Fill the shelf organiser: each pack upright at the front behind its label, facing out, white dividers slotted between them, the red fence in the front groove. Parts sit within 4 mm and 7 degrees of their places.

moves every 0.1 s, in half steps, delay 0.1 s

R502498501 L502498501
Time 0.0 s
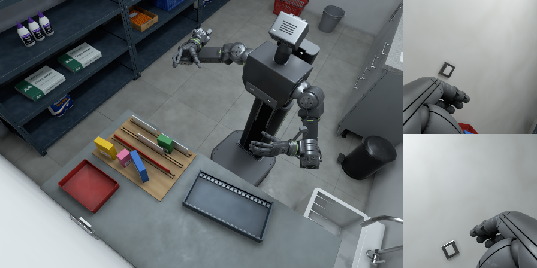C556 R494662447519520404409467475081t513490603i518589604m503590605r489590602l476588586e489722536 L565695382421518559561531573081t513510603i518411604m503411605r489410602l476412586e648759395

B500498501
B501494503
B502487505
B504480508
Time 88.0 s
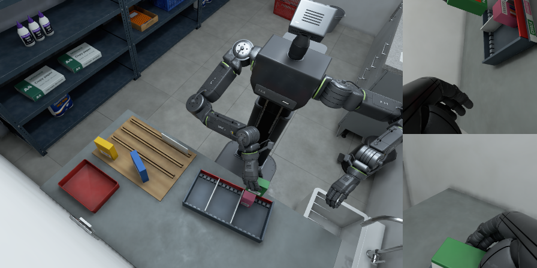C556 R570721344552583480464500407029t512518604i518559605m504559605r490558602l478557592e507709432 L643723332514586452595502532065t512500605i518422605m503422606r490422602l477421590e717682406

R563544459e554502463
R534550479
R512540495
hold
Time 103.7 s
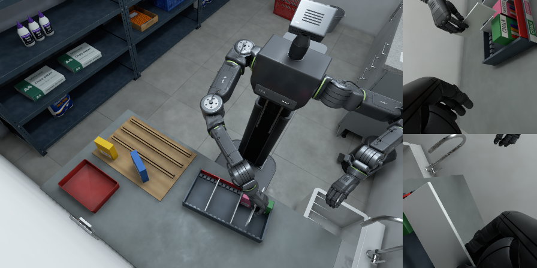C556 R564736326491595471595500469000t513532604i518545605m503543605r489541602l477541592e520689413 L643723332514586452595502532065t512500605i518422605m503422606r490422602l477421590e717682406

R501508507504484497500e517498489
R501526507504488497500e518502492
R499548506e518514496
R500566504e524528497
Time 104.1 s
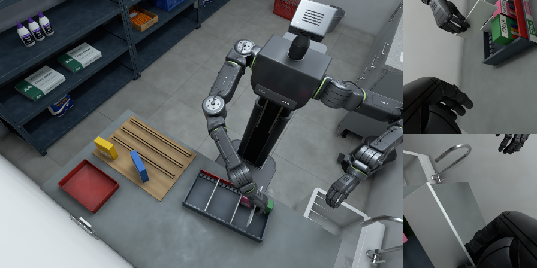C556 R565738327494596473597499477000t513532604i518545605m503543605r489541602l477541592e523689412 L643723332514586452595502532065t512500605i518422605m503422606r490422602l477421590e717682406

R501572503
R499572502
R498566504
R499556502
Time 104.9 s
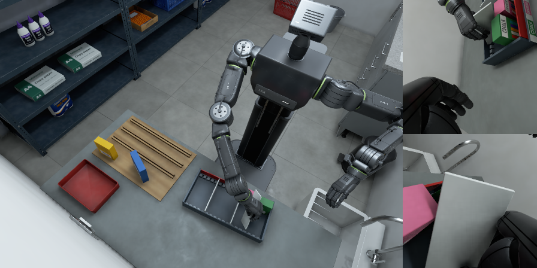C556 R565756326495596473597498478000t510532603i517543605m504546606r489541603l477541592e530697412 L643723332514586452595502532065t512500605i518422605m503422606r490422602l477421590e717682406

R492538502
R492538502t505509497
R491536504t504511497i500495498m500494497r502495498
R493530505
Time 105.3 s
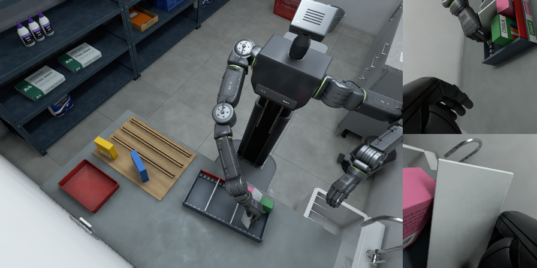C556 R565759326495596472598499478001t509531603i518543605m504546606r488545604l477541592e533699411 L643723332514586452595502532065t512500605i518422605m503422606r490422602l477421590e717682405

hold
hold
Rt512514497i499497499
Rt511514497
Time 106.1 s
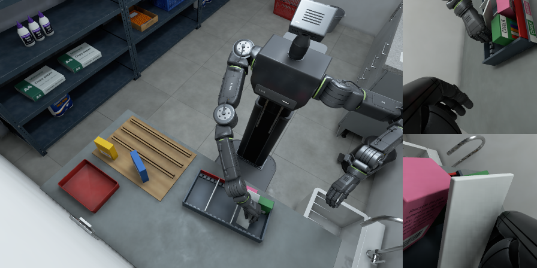C556 R565762326494596472597500478002t502529603i517542604m504546606r488547605l477541592e535700411 L643723332514586452595502532065t512500605i518422605m503422606r490422602l477421590e717682405

R498462504
R502448505
R501440507t506513496
R501440507t501510497i500496499r500499499e471470498
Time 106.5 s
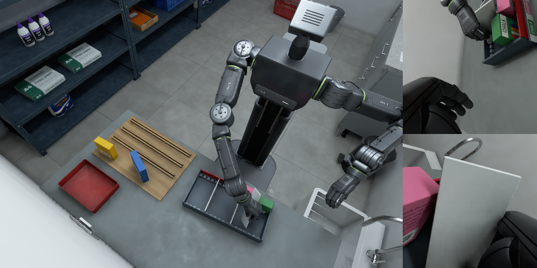C556 R564757326494596473597499477000t510531604i517543605m504545606r489542603l477541592e531698412 L643723332514586452595502532065t512500605i518422605m503422606r490422602l477421590e717682405

R500446504t499508497i500495498m500496498r500501500
R500462504
R498478504r500501501
hold
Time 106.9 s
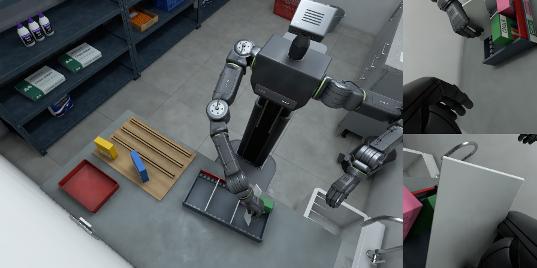C556 R565749326495596473597499477000t509531604i518542605m504545606r489542603l477541592e526694412 L643723332514586452595502532065t512500605i518422605m503422606r490422602l477421590e717682406

hold
hold
R501474503 Lt500498500i500503500m500502500r500502500l500502501
R500448504 Lt500492500i500508500m500508500r500508500l500508501
R494414506497502496500 Lt500489500i500512500m500511500r500511500l500512501
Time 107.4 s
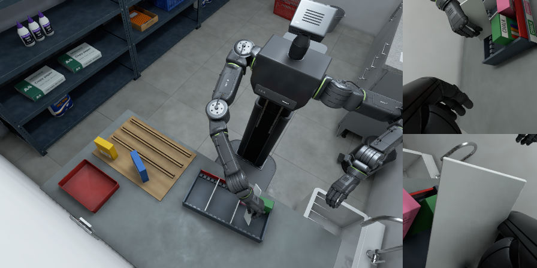C556 R564748326495596473597499477000t509531604i518542604m504545606r489543603l477541592e526693412 L643723332514586452595502532064t512499605i518423605m503422606r490422602l477422590e717682406

R484392512497506489500 Lt500489500i500512500m500512500r500511500l500511500
R466384521495512479500e428466530 Lt500490500i500512500m500513500r500512500l500512500
R451388528493518467500t500510497e413478544 L496494503t500490500i500510500m500511499r500511500l500505500
R439408533492522460500t499511496i499495498r500499500 L485482499501498503500t500490500i500505500m500506499r500505500l500506500
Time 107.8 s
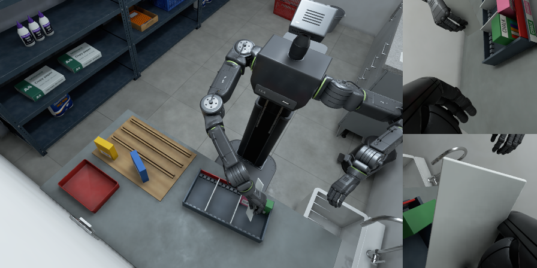C556 R562730328500596471596492474000t509531604i518542604m504545606r489543603l477541592e514687416 L643723332514586452595502532036t512486605i518438605m503438606r490437603l477437592e717682406

R434426535489524456500t499512496m500495498 L468466492504498509500t500499500r500504500
R433444537489526456500i499494498 L441456480509498516500t501494498i499505499m500503499
R434456535489526456500l500499500 L416454471513498523500t500500499i500501500m500499500
R436466536490526454500i500494497 L392460465515496531500t501493499i500503499m500501500
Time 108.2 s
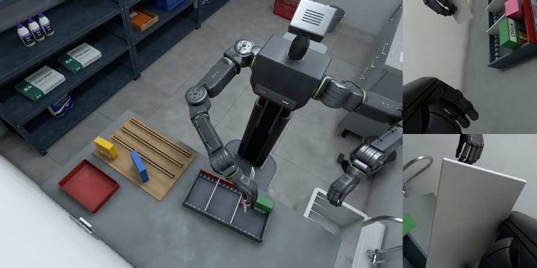C556 R553719332516592465589471464000t508531604i517542605m503545606r489543604l477541592e503688424 L639719330511588454594505533026t512481605i518442605m503442605r490442602l477441592e716681401

R436472536490526454500 L375464467517496536500t500501501i500499501
R435476538489526453500e461550577 L366470472517494541500t500498500i500501500
R435480538488526455500e469548576 L362474479518494543500t500493498i500504499m500503499
R435484538488526455500 L361478485515494544500t500500501i500499500m500500501
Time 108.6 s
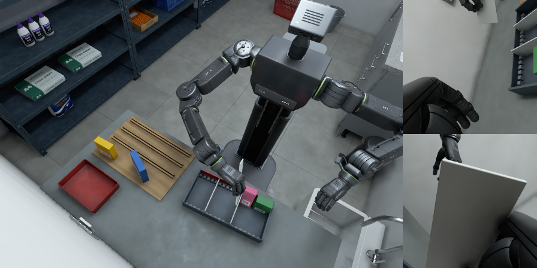C556 R544713337532584456572448454000t508531604i518541604m503545606r489543604l477540592e495696437 L619713325496593463591519536022t513478604i518444606m503443605r490443602l477441592e709675384

R437486537489526456500 L362482492514496546500t500502501
R436490536489526456500 L360486503513496548500i500497501m500499501
R437492537489524456500 L360490512509496550500
R437494537489524456500 L361492523509496552500
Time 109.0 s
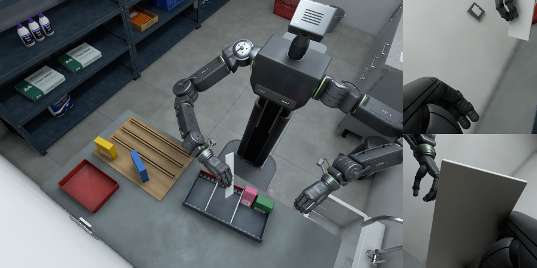C556 R534710342545571446549430449000t508531604i518541604m503545606r489543604l477540592e491704450 L596710322474592470583537542021t513477605i518443605m503443606r490443602l477441592e697668369

R437496537489524456500 L360494534506496553500
R438498535489526456500 L363494545504496552500e413556442
R440502536488526455500 L365496553501496553500e407572448
R443504535488526455500 L371496560499494554500
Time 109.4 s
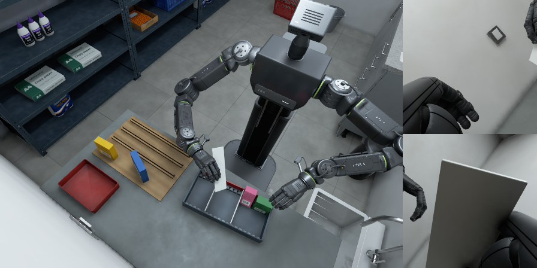C556 R523709348552555435523418448000t508531604i518541604m503545606r489543604l477540592e493714460 L573709327451583473569556546022t513478605i518443606m503443606r490443602l477441592e684672359

R443506535488526455500 L373498568499494554500
R443508535489526456500e559570538 L377500577497494553500
R443512535489526456500e570570530 L382502585493494551500
R444516533489526456500e575568524 L388504592490494549500
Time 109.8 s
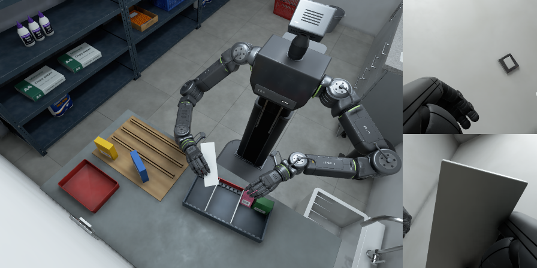C556 R514709353553537424494412453000t508531604i518541604m503545606r489543604l477540592e500724469 L551708336430566471549573548022t513478605i518443606m503443606r490443602l477441592e668687353

R446522533489524460500e577560516 L392506597489494546500e372608520
R456528527491520466500e573552507 L401508597488496544500e377600532
R468532522493516474500e563540502 L412510594488496539500e384586540
R482524513e542526497 L430512581490498531500
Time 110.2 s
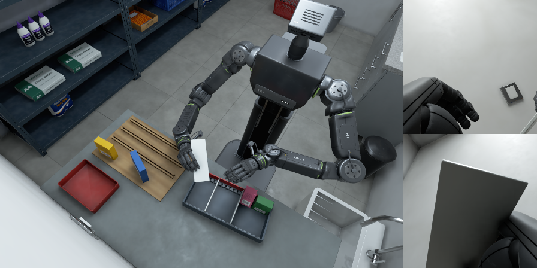C556 R505712358549521415468414460000t508531604i518541604m503545606r489543604l477540592e512735473 L532709351417544466527585545022t513478605i518443606m503443606r490443602l477441592e647704355

Re522512496 L447512565492498523500
R501504503499502497500t502508498i500498500m500496498r501498499 L469508540
L487504520498500508500
Ri500497499
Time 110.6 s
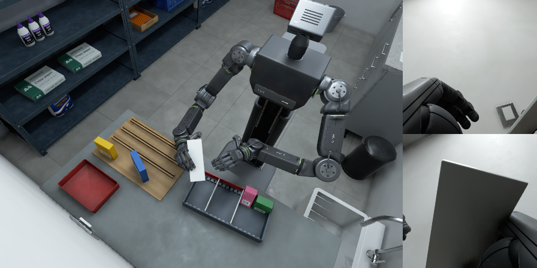C556 R502715359547516413460416463000t508531604i518542605m503545606r489543604l477540592e518738473 L521710363412529463513590541022t513478605i518443606m503443606r490443602l477441592e633714361

hold
hold
R502498501
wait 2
R504496500
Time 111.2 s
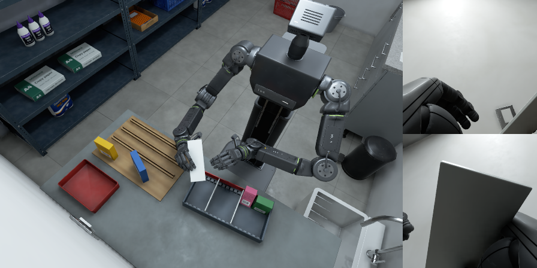C556 R502715359547516413460416463000t509530604i518541604m503545606r489543603l477540592e518738473 L521710363411528464512591541022t513478605i518443606m503443606r490443602l477441592e633715361

R505496498
hold
hold
hold
hold
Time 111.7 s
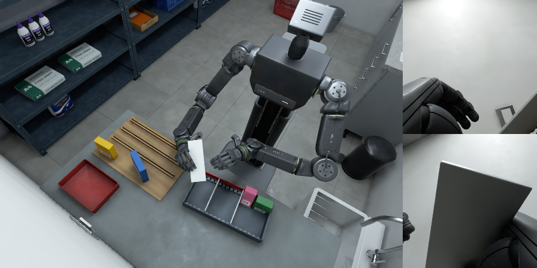C556 R502715359547516413460416463000t509530604i518541604m503545606r489543603l477540592e518738472 L521710363411528464512591541022t513478605i518443606m503443606r490443602l477441592e633714361

L487502502494500499500t500499500i500501500m500501500r500502500l500502500
L471506503489500499500
L453510502485500499500l500501500
L446510503487500500500t500499500i500501500m500501500
L450508501
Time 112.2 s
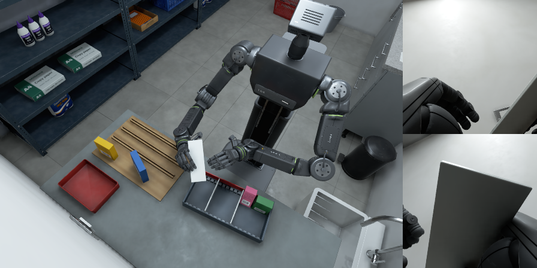C556 R502715359547516413460416463000t509530604i518541604m503545606r489543603l477540592e518738472 L518711363411527462512592537020t513477605i518444606m503444606r490445602l477443592e630715362

L462504500
L478502499
hold
hold
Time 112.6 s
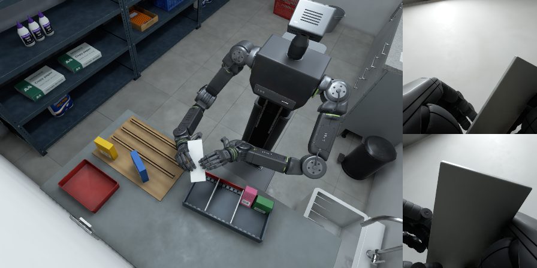C556 R502715359547516413460416463000t509530604i518541604m503545606r489543603l477540592e518738472 L510713363411525461512594533019t513477605i518445606m503445605r490445602l477443592e623715364

Lt500497500i500504500m500503500r500504500l500502500
L502498501t500495500i500506500m500506500r500506500l500505500
Lt500495500i500506500
Lt500495500i500506500m500506500r500506500l500505500
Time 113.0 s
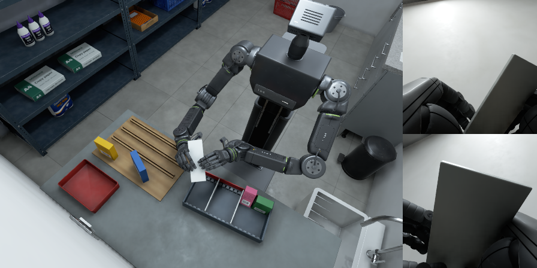C556 R502715359547516413460416463000t509530604i518541604m503545606r489543603l477540592e518738472 L510713363411526461512594533014t513474605i518448606m503447606r490448603l477444592e623715364

Lt500495500i500506500m500506500r500506500l500505500
Lt499495500i500507500m500506500r500506500l500505500
Lt499495500m500506500r500505499l500505500
Lt500497499i500503499m500501499r500505499l500506500
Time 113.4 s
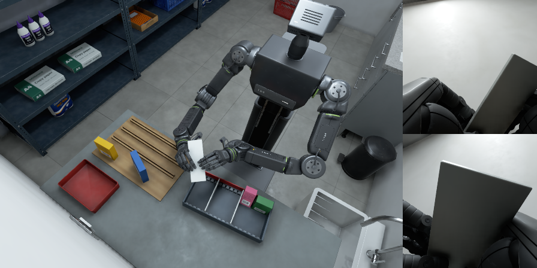C556 R502715359547516413460416463000t509530604i518541604m503545606r489543603l477540592e518738472 L510713363411526461512594533002t513469605i518454606m503454606r489455603l477451592e623715364

Lt501492497i499504498m500501498r500505500l500507500
Lt501487495i499506497m500501498r500501499l500506500
Lt501486495i499507497m500502499r500502499
Li500508497m501503499r501502499
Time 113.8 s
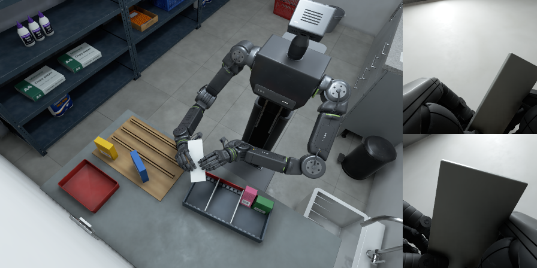C556 R502715359547516413460416463000t508530604i518541604m503545606r489543603l477540592e518738472 L510713363411526461512594533000t513468605i517455606m503456605r489458603l476458592e623715364

Rt501509497r500499500 Lr501502499
hold
Lm500502499
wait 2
Rt500505499i499499499m500498499
Rt500500501i500499500m500499500r500501500
Rt500499500i500501500m500501500l500501500
Rt500499500i501502500m500502500r500502500l500502500
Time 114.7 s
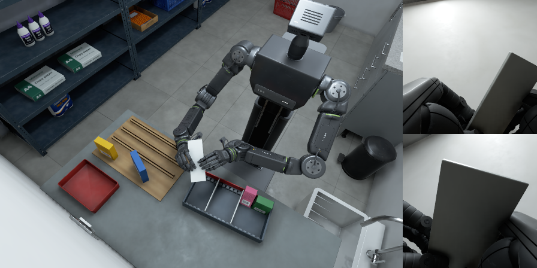C556 R502715359547516413460416463002t508529605i518542605m503545606r489543604l477540592e518738472 L509713363411526461512594533000t513468605i519456606m504456605r490457602l477460592e623715364

Rt500498499i500503500m500503500r500503500l500503500
Rt500497499i500503500m500503500r500504500l500504500
Rt502492500i500511501m500509500r501508499l499513501
Rt503494500i500511501m500508499r501511499l499513500
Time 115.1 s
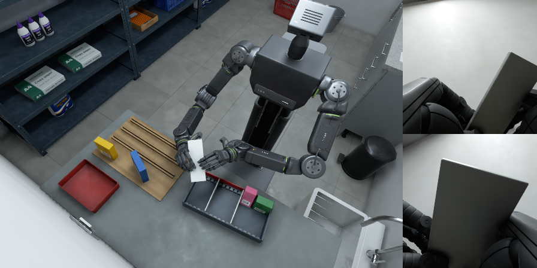C556 R502715359547516413460416463007t508527604i518545604m503549606r489546603l477543592e518738472 L510713363411526461512594533000t513468605i519456606m504456605r490457602l477460592e623715364

Rt503497500
Rt502500500l501504499
Rt502501500l501504499
Ri499501500
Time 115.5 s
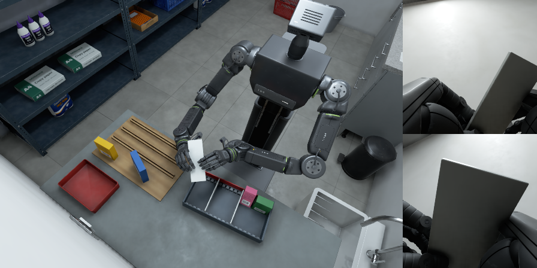C556 R502715359547516413460416463020t511523604i518555605m503556605r490556602l477555592e518738472 L510713363411526461512594533000t513468605i519456606m504456605r490457602l477460592e623715364

R496500500r499500500
R484502500l500501500
R467504498
R449506498
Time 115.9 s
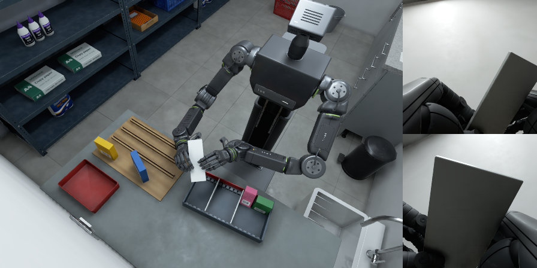C556 R501715359547516413460416463020t513523604i517556605m503556605r489556603l477558591e518738472 L510713363411526461512594533000t513468605i519456606m504456605r490457602l477460592e623715364

R440508498
R440508498
R454506498e476482481
hold
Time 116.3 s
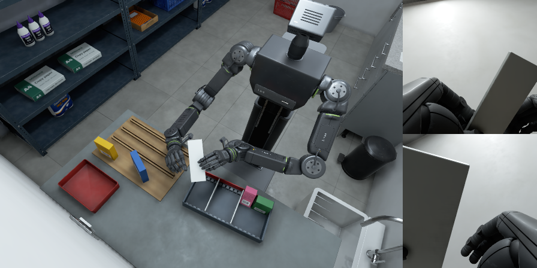C556 R491717358547516413460416463020t513523604i517556605m503556605r489556603l477558591e515736469 L509713363411526461512593533000t513468605i519456606m504456605r490457602l477460592e623715364

hold
Lt502487495i498508497m500501500
R502498501
hold
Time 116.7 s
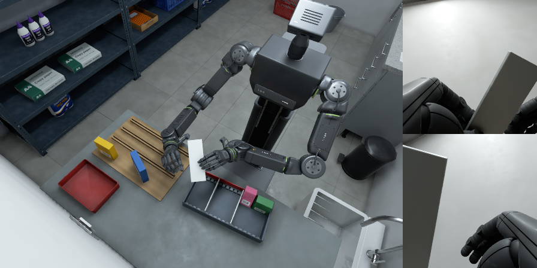C556 R489717358547516413460416463020t513523604i517556605m503556605r489556603l477558591e513734468 L510713363411526461512594533000t514468605i518455606m504456605r490458602l477460592e623715364

R502498501t500497500i500503500m500503500r500503500l500503500 L504498500
Rt500492500i500508500m500508500r500508500l500508500 L514492491497504494500
Rt500486500i500514500m500513500r500513500l500512500 L526488482494508486500e533470468
Rt500487500i500513500m500512500r500513500l500512500 L541484465490514476500e558450451
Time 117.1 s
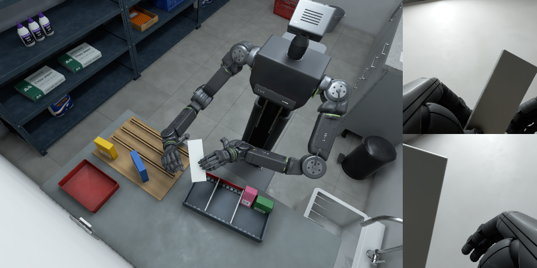C556 R488717358547516413460416463029t512519604i517560606m503561605r489561603l477563592e513734468 L510712362411527462514594532000t514467604i517455606m503456605r490458602l477460592e623715364

L554486454486518470500e575436445
L563488445485520465500e587424447
Rl500501500 L569492442483522459500e593418452
L572494441483524459500e591412460
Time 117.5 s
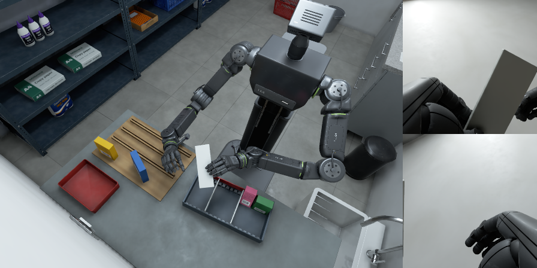C556 R489717358547516413460416463050t512508604i517571606m503570605r489572603l477573592e513735468 L518711355414539468533592523000t514467604i517455606m503456605r490458602l477460592e634706356

R506498501500498500500 L572496441482524457500
R522492496504492502500 L570496440484524458500t500488496i500510496m500502499r500501500
R543486491507486504500 L569498439482524457500
R569480485512476507500 L569500439484524458500
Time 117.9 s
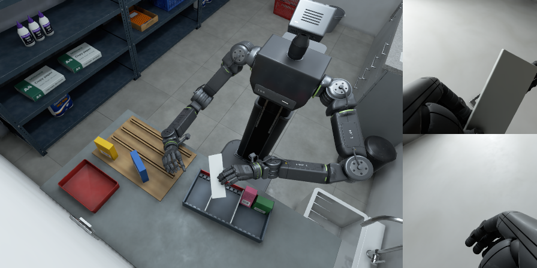C556 R490717357549517414461416461051t512507604i517571606m503571605r489572603l477573592e513734468 L530711345421556474556583508000t514467604i517455606m503456605r490457602l477460592e649692350

R592478481517468507500 L570502440482524457500
R608478480520462509500 L570504440484524458500
R617482481524460510500e448458491 L568506441482524457500
R618486486527462512500 L568508441482524457500
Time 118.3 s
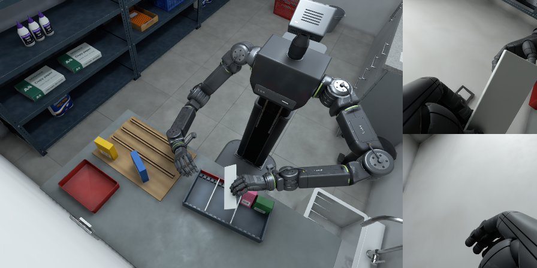C556 R505714354562527426472419448051t512507604i517571606m503571605r489572603l477573592e508731468 L541712335433571478574567492000t513468605i518455606m503456605r489457603l477460592e659680349

R618492490531462514500 L568512441482524457500e519464503
R616496496534464513500 L568514441484524458500i499509497r500503499e512474502
R613502501535466514500 L568518441482524457500
R608508505536470517500 L567522443482524457500
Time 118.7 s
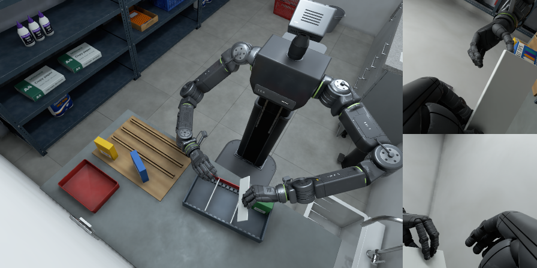C556 R525713353573542446490428431051t512507604i517571606m503571605r489572603l477573592e499723465 L552715325449583478585546475000t513468605i518455606m503456605r489458603l477460592e663673349

R603514507539472521500 L567526443482524457500
R596518510541476522500 L566534444482524457500
R591522512541480524500 L566540444482524457500
R585528516541484526500 L562554447483522459500
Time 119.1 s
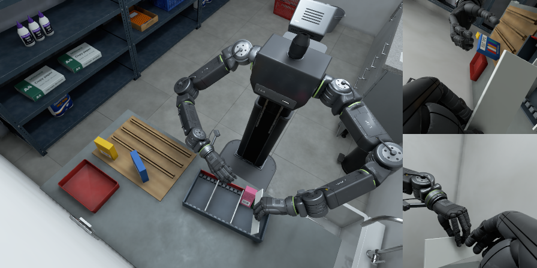C556 R544717354573561471511447416051t512507604i517571606m503571605r489572603l477573592e491708458 L565721314469591475589519458000t513468605i518455606m503456605r489458603l477460592e662669349

R579532517540490528500 L557566453485520465500
R572536518540494531500 L543570466489516474500
R566538517539500532500 L526566480493510483500
R557542517536506535500e503434438 L514544491496504491500
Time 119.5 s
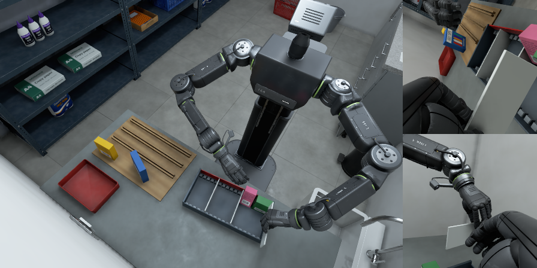C556 R554722357565575488521467408051t512507604i517571606m503571605r489572603l477573592e488699452 L573731307481594471586502449000t513468605i518455606m503456605r489458603l477460592e658671348

R551544516533512536500e511448440
R543544514528518537500
R537542511521524536500
R531540505514530537500
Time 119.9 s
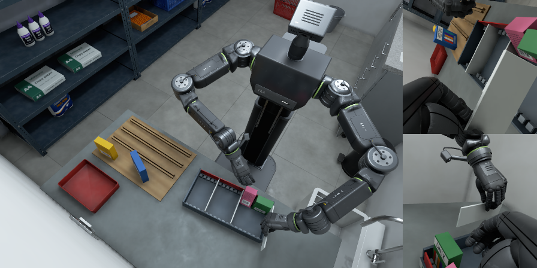C556 R562730359548588500519489402051t512507604i517571606m503571605r489572603l477573592e489690442 L574736306483594470585499448000t513468605i518455606m503456605r489458603l477460592e657673348

R526538502506534535500
R520534497498538533500
R518530496491540529500
R515524492484540526500
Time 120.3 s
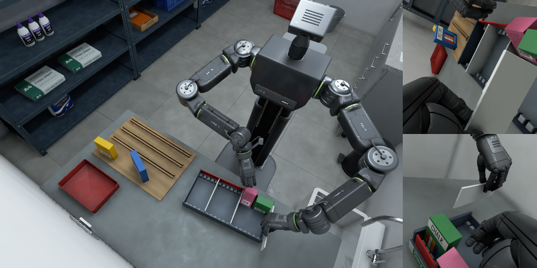C556 R566737359530595496502496400051t512507604i517571606m503571605r489572603l477573592e494691435 L574735306483594470585499448000t513468605i518455606m503456605r489458603l477460592e657673348

R515518492478540520500 Lt500487495m500501500r501503499
R515514492471538516500
R516512495467536512500
R517516493465532506500e538552493
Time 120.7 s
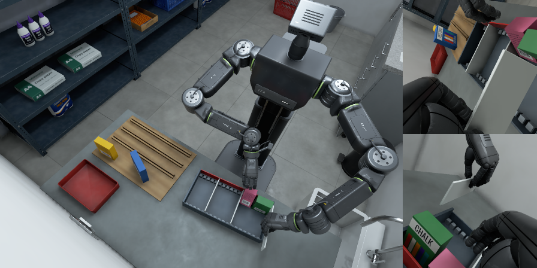C556 R568740357516597479481483403051t512507604i517571606m503571605r489572603l477573592e501698431 L574735306483594470585499448000t513468605i518455606m503456606r489458603l477460592e657673348

R514524491465528502500e535552498
R511530488469522499500
R506532489474516498500 L498498504
R504524493
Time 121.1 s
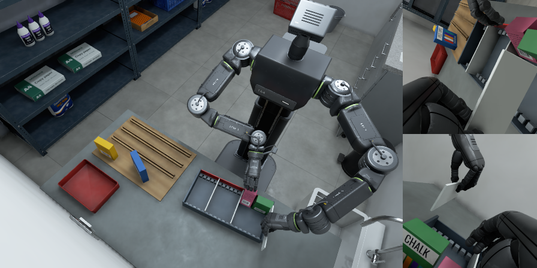C556 R570744354510591460467465412051t512507604i517571606m503571605r489572603l477573592e507706431 L574736306483594470585499448000t513468605i518455606m503456606r490459603l477460592e657673348

R501514498491504500500
hold
hold
hold
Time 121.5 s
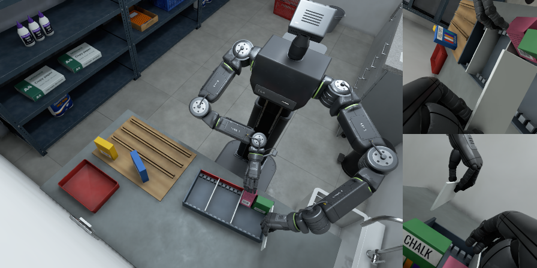C556 R570747353509589455465461415051t512507604i517571606m503571605r489572603l477573592e509710431 L574736306483594470585499448000t513468605i518455606m503456606r490459603l477460592e657673348

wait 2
R498498504
L497496505
hold
R498498504
L500498504
Lt499488496i499510496
hold
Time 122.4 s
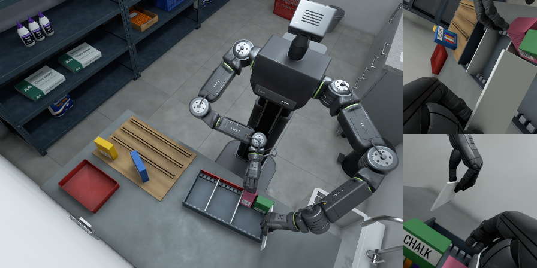C556 R570747353509589455465460415051t512507604i517571606m503571605r489572603l477573592e509710432 L574735306483594470585499448000t513468605i518455606m503456606r490459603l477460592e657673348

R499502502
R498512499
R497526494499500497500
R495538488
